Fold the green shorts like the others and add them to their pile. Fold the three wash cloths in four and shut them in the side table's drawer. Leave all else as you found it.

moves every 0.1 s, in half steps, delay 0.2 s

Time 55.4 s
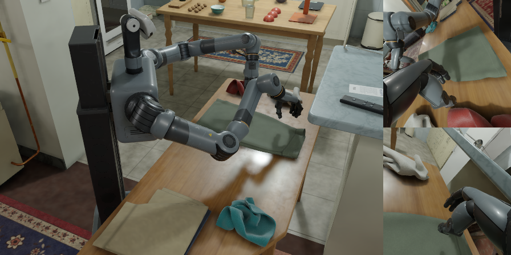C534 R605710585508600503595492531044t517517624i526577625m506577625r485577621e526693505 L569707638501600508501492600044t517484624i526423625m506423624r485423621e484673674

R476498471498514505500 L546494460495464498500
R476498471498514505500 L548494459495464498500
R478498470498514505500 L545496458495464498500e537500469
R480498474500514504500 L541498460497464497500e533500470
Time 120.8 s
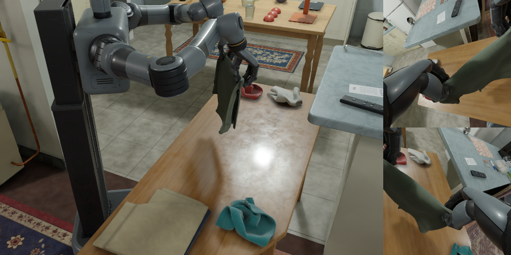C534 R544645540475597495593526525004t519542621i525562625m506562625r486558621e483603452 L533646591475597494405475485003t518458621i525438625m506438625r487444621e478622660

R490502456502482499500 L459500450500482500500e497460508
R486500458502482499500 L456500449500482500500e495464509
R483500457501484502500 L456500449499484503500e494458507
R482500458501486502500 L458500449499486503500e495460504
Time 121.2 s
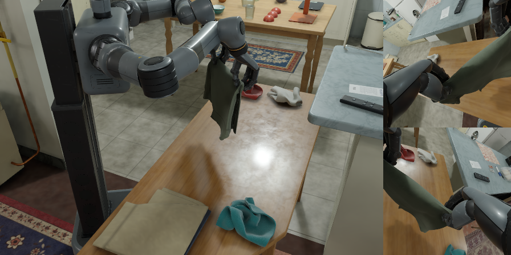C534 R543645532476597491589526538004t519542621i525562625m506562625r486558621e477601447 L525646581476597491408475471003t517458621i525438625m506438625r487444621e482612656

R479502457502486499500 L458500449500486500500e496464502
R476502456502488499500 L457502447500486500500e497464497
R474500455501490502500 L457500447500488500500e495462498
R471500454501490502500 L457500447500490500500e495464498
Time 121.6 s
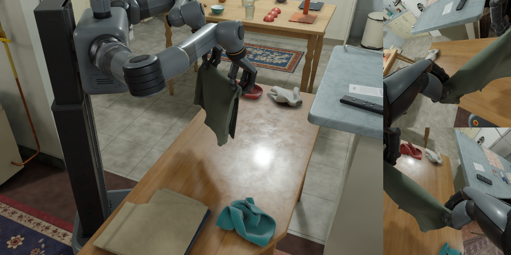C534 R539645523477597488583526549004t519542621i525562625m506562625r486557621e466597441 L515646569478597488412475460003t517458621i525438625m506438625r487444621e487600647

R469500455500490500500 L459500450500492500500t504475488e497478497
R470502456 L460500454501494502500e495478502
R472502460501496502500 L465500459501496502500e490470507
R476502465501496502500 L474500466i498521492m500511496
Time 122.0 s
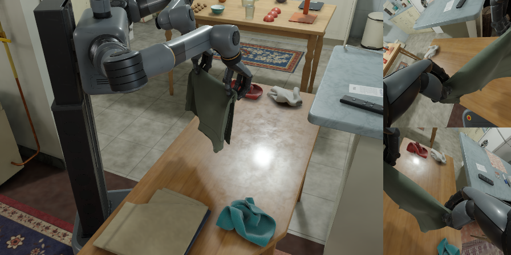C534 R534645516478597486580526554004t519542621i525562625m506562625r487557621e458593439 L507646559479597487415475454003t517458621i525438625m506438625r487444621e489594639

R479502472 L480500474500498500500
Li498522491m500511495
R494502492 L498500495t504474487m500511495r500502500
hold
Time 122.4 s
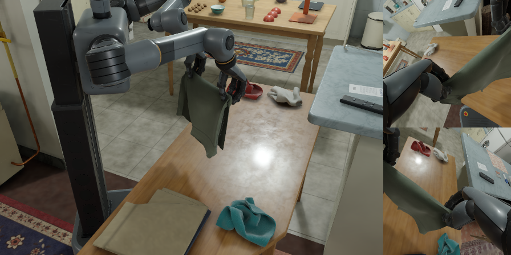C534 R529645509478597486578526556004t519542621i525562625m506562625r487557621e449589438 L501646552478597486416475452003t517458621i525438625m506438625r487444621e490589631

hold
hold
Lr500502499 B500500499
B500500493
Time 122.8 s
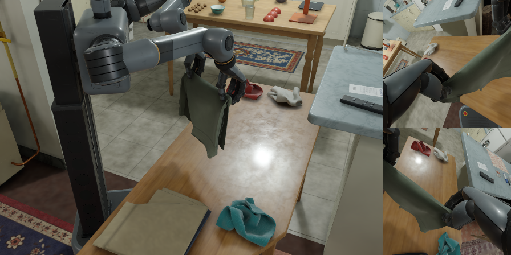C534 R529645509478596486578526556004t519542621i525562625m506562625r487557621e448588438 L501646552478597486416474452003t517458621i525438625m506438625r487444622e490589631

B500500484
B500500473
R498502490 B500500463
L505500491 B500500455
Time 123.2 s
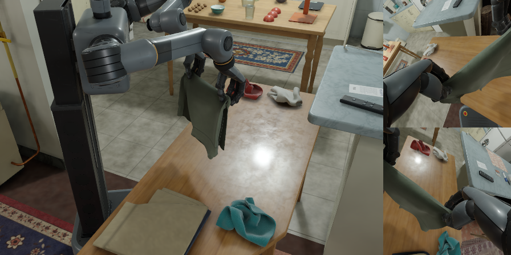C534 R528645507478596486579526555004t519542621i525562625m506562625r487557621e446588438 L501646551478597487415474453003t517458621i525438625m506438625r487444622e492589630

B500500447
R514510496501500502500 B500500439
B501500432
R493500494 B501500427
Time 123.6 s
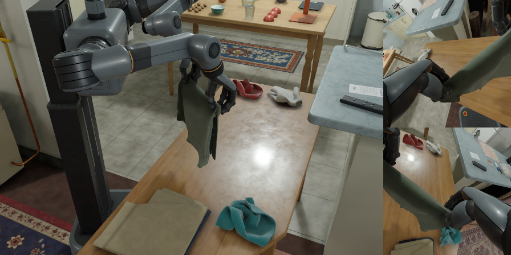C534 R519645492477597489586526544004t519542621i525562625m506562625r487557621e434590433 L498646539477597490410475464003t517458621i525438625m506438625r487444622e500589618

L491498495500502500500 B500500422
B499500420
B500500418
R498502496 B500500418
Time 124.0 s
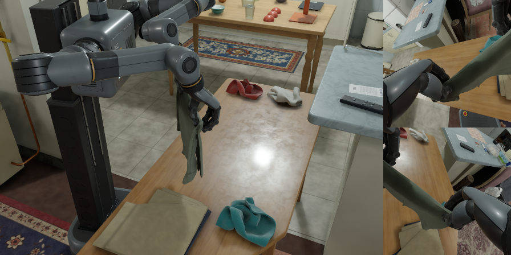C534 R504645469475597494593526525004t518542621i525562625m506562625r487557621e407590431 L493646519475597495405474485003t517458621i525438625m506438625r487444622e511589597

B500500419
B500500420
B500500423
B500500428
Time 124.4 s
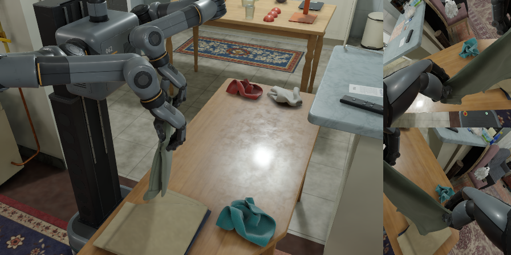C534 R480645448474597501597526502004t518542621i525561625m506562625r486557621e376590434 L481646500474597501404474508003t518458621i525438625m506438625r487444622e518589571

B500500433
B500500439
R497502499 Lm500511495 B500500447
R497502499 B500500456
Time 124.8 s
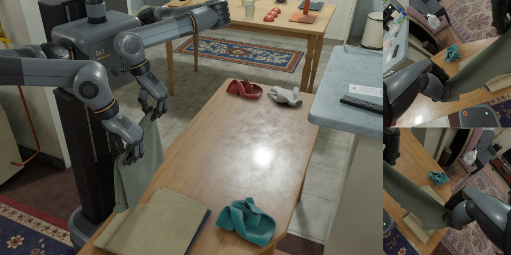C534 R451645434475597507594526479004t518542621i525561625m506562625r486558621e345590447 L465646484475597507409474531003t518458621i525438625m506438625r487444622e517589542

B500500465
R500502500 B500500475
B500500484
R500502500 L502500499500498500500
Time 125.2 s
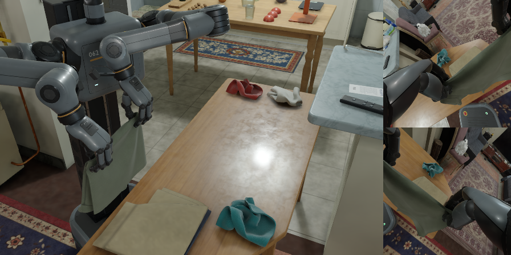C534 R435645430476597510591526467004t517542621i525561625m506562625r486558621e333590454 L455646477476597510413474543003t518458621i525438625m506438625r487444622e515589530

hold
Ri498481493
R497504497
hold
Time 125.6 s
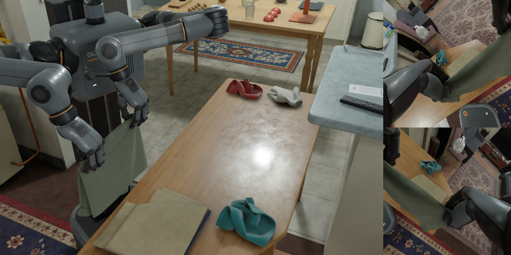C534 R433645429476597510590526465004t517542621i525561625m506562625r486558621e332590455 L454646476477597511414474543003t518458621i525438625m506438625r487444622e515589528

Rt504526487
Rm500489495r500498500
hold
hold
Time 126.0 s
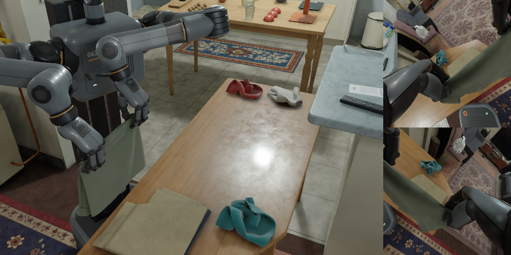C534 R433645429476597510590526465004t517541621i525561625m506562625r486558621e332590455 L454646476477597511414474543003t518458621i525438625m506438625r487444622e515589529

R495500498500500500500 L496502500
hold
hold
hold
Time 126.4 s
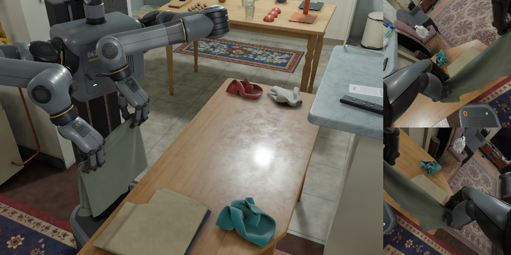C534 R433645429476597510590526465004t517541621i525561625m506562625r486558622e332590455 L454646477477597510414474543003t518458621i525438625m506438625r487444622e515589529

hold
hold
hold
hold
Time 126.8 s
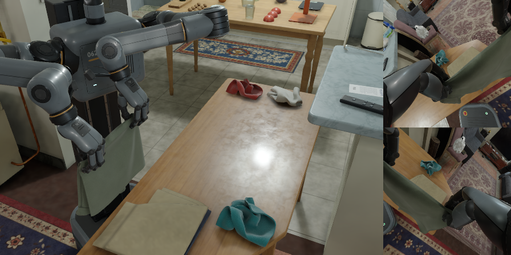C534 R433645429476597510590526465004t517541621i525561625m506562625r487558622e332590455 L454646477477597510414474543003t518458621i525438625m506438625r487444622e515589529

hold
hold
hold
hold
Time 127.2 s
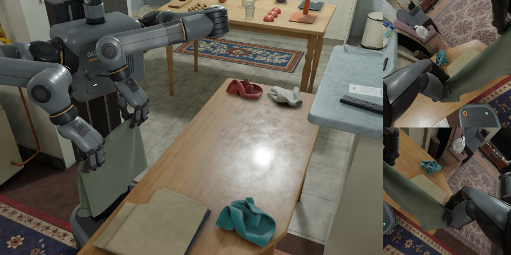C534 R433645429476597510590526465004t517541621i525561625m506562625r487558622e332590455 L454646477477597510414474543003t518458621i525438625m506438625r487444622e515589529

hold
hold
hold
hold
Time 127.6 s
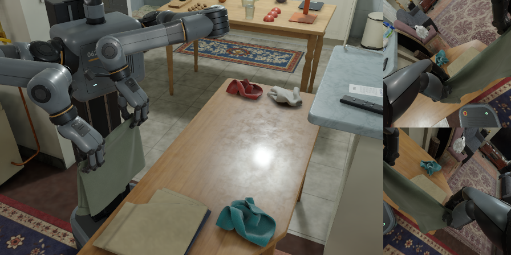C534 R433645429476597510590526465004t517541621i525561625m506562625r487558622e332590455 L454646477477597510414474543003t518458621i525438625m506438625r487444622e515589529

hold
hold
hold
hold
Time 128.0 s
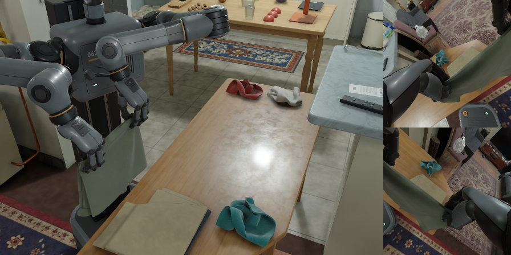C534 R433645429476597510590526465004t517541621i525561625m506562625r487558622e332590455 L454646477477597510414474543003t518458621i525438625m506438625r487444622e515589529

hold
hold
hold
hold
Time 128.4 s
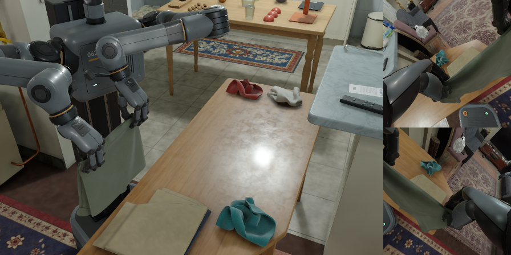C534 R433645429476597510590526465004t517541621i525561625m506562625r486558622e332590455 L454646477477597510414474543003t518458621i525438625m506438625r487444622e515589529

hold
hold
hold
hold
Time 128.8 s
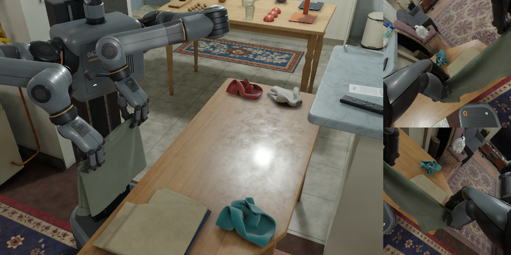C534 R433645429476597510590526465004t517541621i525561625m506562625r486558622e332590455 L454646477477597510414474543003t518458621i525438625m506438625r487444622e515589529

hold
hold
hold
hold
hold
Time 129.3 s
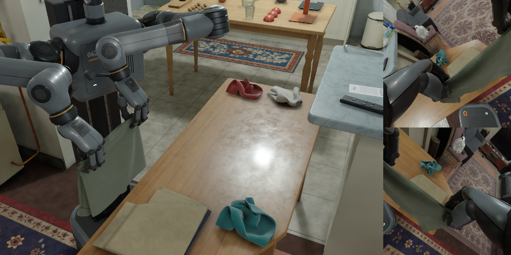C534 R433645429476597510590526465004t517541621i525561625m506562625r487558622e332590455 L454646477477597510414474543003t518458621i525438625m506438625r487444622e515589529

hold
R497504497 L498502496
R497514497 L498512496
R497524499500498500500 L498522496
R501534497 L500532496
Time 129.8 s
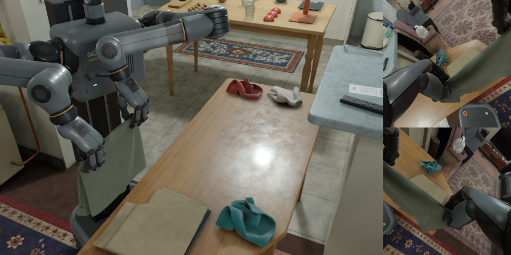C534 R433645429476597510590526465004t517541621i525561625m506562625r486558622e332590455 L454647476477597510414474543003t518458621i525438625m506438625r487444622e515590528

R505540496 L503538492
R508544494502498499500 L507542490
R512544493 L510544489
R516542491 L516540486
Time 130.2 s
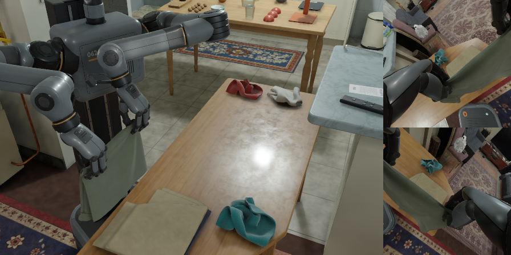C534 R434651429476597510590526466004t517541621i525561625m506562625r486558622e333592453 L454652476477597511414474543003t518458621i525438625m506438625r487444622e515593528

R521536489501500502500 L522534486499498503500
R529532485 L530530483502498504500
R536530482502500504500 L537528480502500504500
R540528481502500504500 L541528478502500504500
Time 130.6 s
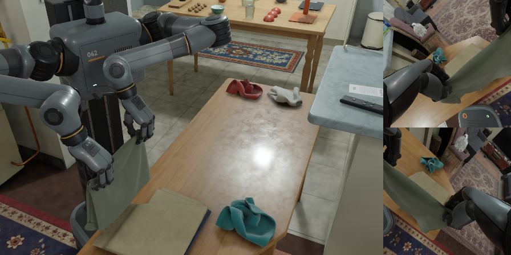C534 R439660427476596510590526467004t517541621i525561625m506562625r487558622e338599447 L459661474476596511414474543003t518458621i525438625m506438625r487444622e518598529

R541528480502500504500 L542526477502500504500
R541528480502500504500 L541528478502500504500
R538530481502498504500 L539528479500500504500
R536530482502498504500 L538530481500500504500e533506551
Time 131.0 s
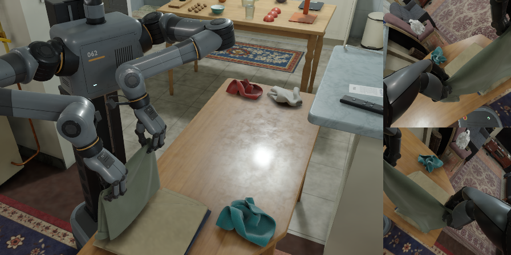C534 R447665423473596512590529467004t517541621i525561625m506562625r487558622e346605441 L467667470473596512414471542003t518458621i525438625m506438625r487444622e521601532

R534532483500500504500 L534532483502500504500
R532534484500500504500 L533532481502500505500
R532534484502500504500e570522480 L533534481502500505500
R532536484502500505500e567518484 L534534483502500504500
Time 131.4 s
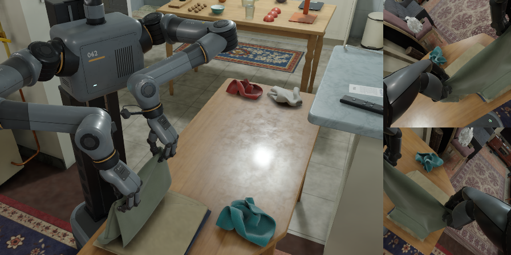C534 R455672420470595513589533467004t517541621i525561625m506562625r487558622e356613436 L475673467470595513415468542003t518458621i525438625m506438625r487445621e523604535

R532536484502500504500 L534534483502500504500
R532536484502500504500 L533534481502500505500
R532536484502500504500 L531536482501500506500
R530538485502500505500m500489496r500498499 L530538483500500504500
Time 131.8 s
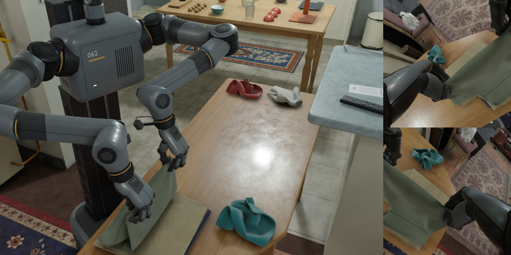C534 R463679417467593514588536468004t517541621i525561625m506562625r487558622e366617434 L483680464467593515417464542003t518458621i525438625m506439625r487445621e525608537

R530538485502500505500 L530538485502500504500
R529538485502500504500 L530538485502500505500
R529538485502500504500i498481492r500498499 L528538484502498505500
R527540486502500504500 L526540484502498504500
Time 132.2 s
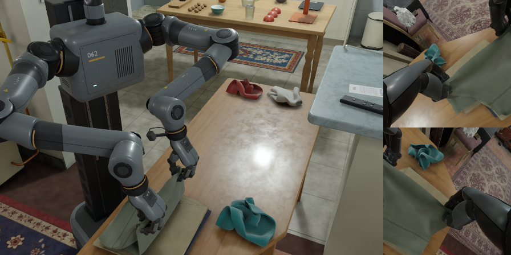C534 R470686413463591516586540468004t517541621i525561625m506562625r487557622e376622433 L490687460463592516418460541003t518458621i525438625m506439625r487445621e525612538

R527540486502500504500 L528540484502500504500
R527540486500498504500 L529540485502500505500e514512527
R527542488500500504500 L527542486502500505500e511508521
R525542487502500504500 L524544485500500504500e511514519
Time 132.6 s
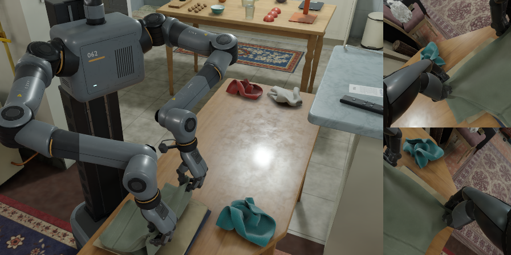C534 R476694411460590518584544469004t517541621i525561625m506562625r487557621e387627434 L496696458460590518420456540003t518458622i525438625m506439625r487445621e525617538

R525544487502500504500 L524542485500500504500
R523540488502500504500 L523538488502500504500
R519536489502500504500 L519536489502500504500
R514528492 L514532492
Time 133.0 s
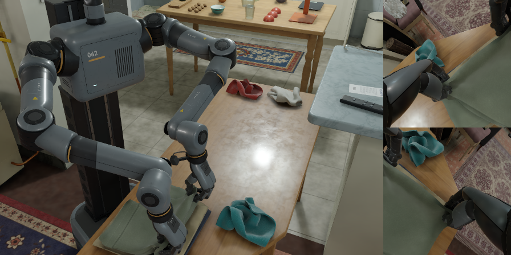C534 R482703408457588519583547470004t517541621i525561625m506562625r487557621e398631437 L502704455456588519421453540003t518458622i525438625m506439625r487445621e524621536

R510522493501500502500 L511522491501500502500
R505514496 L504514494
hold
hold
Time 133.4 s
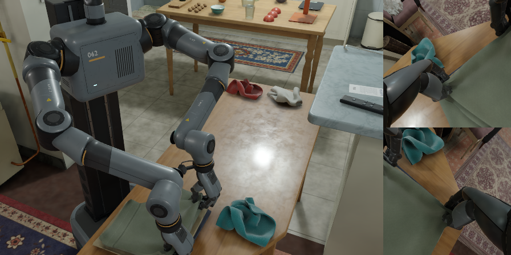C534 R486709407454587520582550471004t517541621i525561625m506562625r487557621e408634442 L506711453454587520423450539003t518458622i525438625m506439625r487445621e522625535

hold
L499502498
hold
L501504497
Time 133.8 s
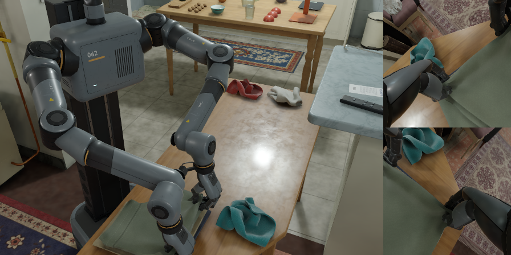C534 R486710406454587520582550470004t517541621i525561625m506562625r487557621e408634442 L506711453454587520423450539003t518458622i525438625m506439625r487445621e522625535

R502504499 L503504497
hold
hold
hold
hold
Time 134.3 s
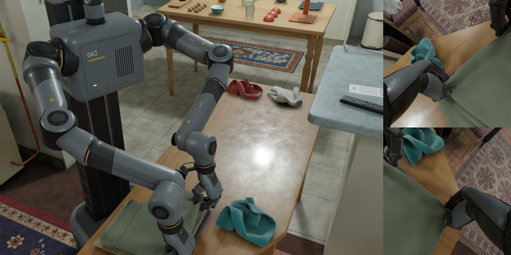C534 R486710407454587520582550470004t517541621i525561625m506562625r487557621e409634442 L506711453454587520423450539003t518458622i525438625m506439625r487445621e522625535

R497502499496498502500t504526487 L498504496502502499500
R497504499495496502500t502518492i499486495m500492497r500500499 L498504496504502498500t502482492i499517494m500508497r500499500
R500504500496496502500t501503499i500495498m500497498r500503500 L498504496504502498500t500498499i499507498m500503499r500495500
Rt500492502i500501500m500500499r500505500 Lt499509501i500500499m500499499r499493500
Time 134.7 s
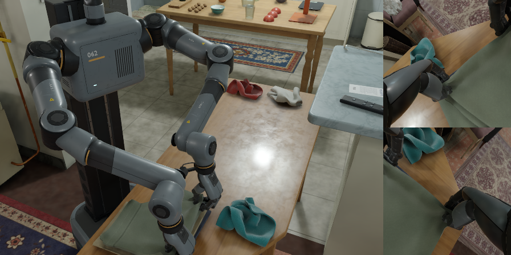C534 R486710406453587517582550470004t517541622i525561625m506562625r487557621e408634442 L506711453455587521423450539003t518458622i525438625m506439625r487445621e521625534

Rt500490502i500502500m500501500r500505500 Lt499511502i500499499m500499499r499494499
Rt499490502 Lt499510502
Rt499493501i500502500 Lt499507501
Ri500502500m500502500r500502500 Lt500504500i500497500m500497500r500497500
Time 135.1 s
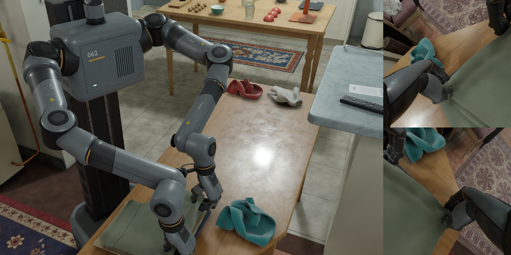C534 R486710406453587516582550471014t517532624i525562625m506562625r486563621e409634442 L506711453455587522423450539014t517468623i525438624m506438624r486438621e521625534

R499502498i500503500m500503500r500502500
Rr500502500 L501502497
hold
Rt500499500i500502500m500502500r500502500 Lt500502500i500497500m500497500r500497500
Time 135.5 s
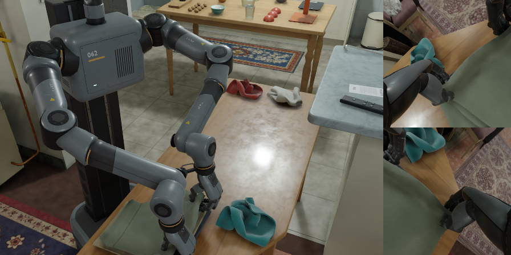C534 R486710406453587516582550471020t516528624i525565625m506565625r486565621e409634442 L506711453455587522423450539020t517472624i525435624m506435624r486435621e521625534

R499502498t500497500i500503500m500503500r500503500 L498502496
R501500497t500498500i500501500m500501500r500502500 L500500496t500502500i500497500m500497500r500497500
R504500498t500495500i500504500m500504500r500505500 L502500495t500504500i500497500m500496500r500496500
R504500498t500499500i500501500m500501500r500502500 L505500496t500503500m500497500
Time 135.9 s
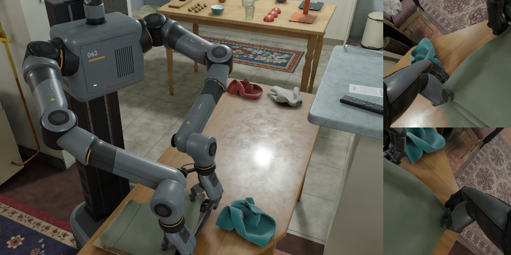C534 R487710406453587517582550471025t516526624i525568625m506568625r486567621e409634442 L507711453455587522423450539025t517474623i525432624m506432624r486432621e521625534

R503498497t500495500i501506500m500506500r499506500 L505500496t500505500i500495500m500495500r500495500
R505498496t501499500i500501500m500501500r500501500 L504498494t500503500i500498500m500498500r500498500
R505498496t501494500i501506500m500506500r499506500 L504498494t500506500i501495500m500495500r500495500
R505498498t500499500i500501500m500501500r500500499 L504498494t500503500i500498500m500498500r500498500
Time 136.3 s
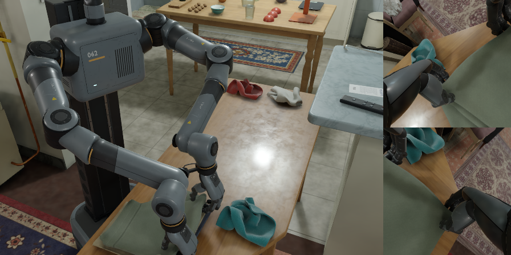C534 R487709406453587517582550471031t516523624i526571625m506571625r485572621e410634443 L508711453455587522423450539033t517478623i526428624m506428624r485428621e521625534

Rt500494500i500505500m500505500r500505500 L505498496t500504500i500496500m500496500r500496500
R504500498
R501498497498500496500 L503498497498500495500
R501494497496500491500 L500494496496500491500
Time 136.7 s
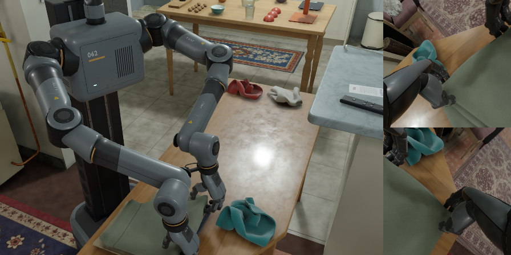C534 R489708406453587517582550471041t517518624i526576625m506576625r485576621e413633444 L509710452455587522423450539042t516482623i526424625m506424624r485424621e521624533

R497488497495500489500 L498486496496500491500
R497482499497500488500 L497482497495500489500
R498482501497500488500e484486489 L497480499495500489500
R496482502497500488500e482482488 L498482501495500489500
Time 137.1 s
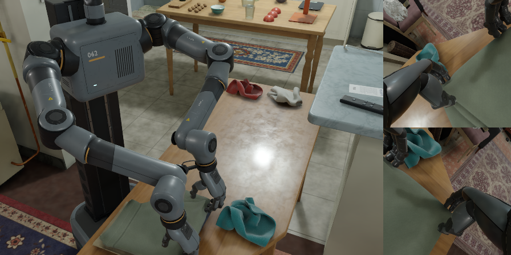C534 R489706405458590514585544470044t517516624i526577625m506577625r485577621e408633441 L509707452460590520420456540043t516483623i526423625m506423624r485423621e521623534

R494482501498500490500 L497482499495500489500
R494482501498500490500 L494482501494500492500
R494480501497500488500 L494480501494500492500
R492480501497500488500 L492480501495500489500
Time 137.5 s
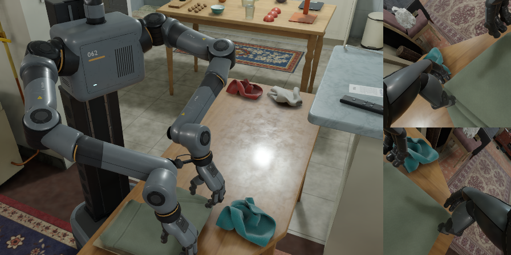C534 R489701405466593511588536468044t517516624i526577625m506577625r485577621e400630438 L509703452468593516417464542043t516483623i526423625m506423624r485423621e523620535

R488480503497500488500 L490480502495500489500
R488480503498500490500 L490480502496500491500e520476531
R487480501498500490500 L490480502496500491500
R489482500498500490500 L490482502496500491500
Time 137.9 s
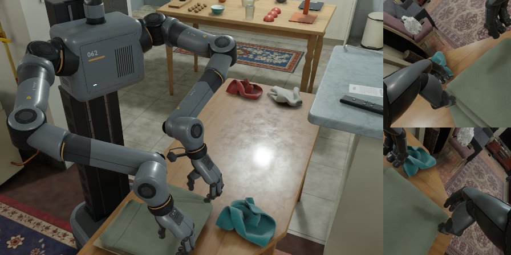C534 R488696406474596509591527468044t517516624i526577625m506577625r485577621e392629435 L508698453475596512414472543043t516483623i526423625m506423624r485423621e524617536

R490490502499500494500 L490488502498500495500
R494490501498500496500 L493490499498500496500
R496496500499500498500 L497496497
L497500499499500498500
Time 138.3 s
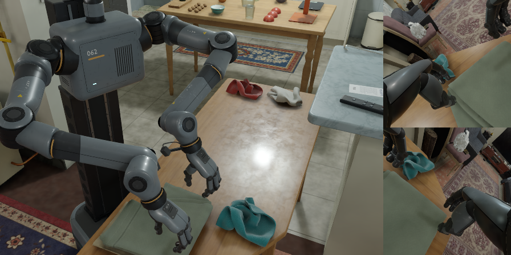C534 R486692407480598506592521467044t517516624i526577625m506577625r485577621e385627434 L506694453481598509413479544043t516483623i526423625m506423624r485423621e524614537

hold
hold
R495502502499500498500t500499500i500501500m500501500r500501500 L507504506499504498500t500497500i500502500m500502500r500502500
R490500507t500493500i501507500m500507500r499507500 L515504515498506495500t501495500m500501500r500504500
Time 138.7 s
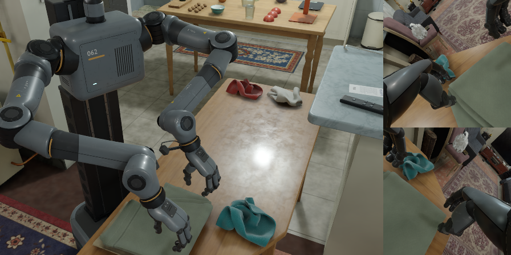C534 R486692407480598506592521467044t517516624i526577625m506577625r485577621e384627434 L506693454482598509413480544043t516483623i526423625m506423624r485423621e524614537

R487496510500500496500t500492500i501508500m500508500r499508500 L524504525497510493500t501485497i499507499m500503499
R486494513499500494500 L527504532494512492500t500499500i500501500m500500501r500502500
R483496516499498494500 L532506534493514490500t501490498i500506499m500504499
R481494517499498494500 L534508533491516489500t500506502i500499501m500502501
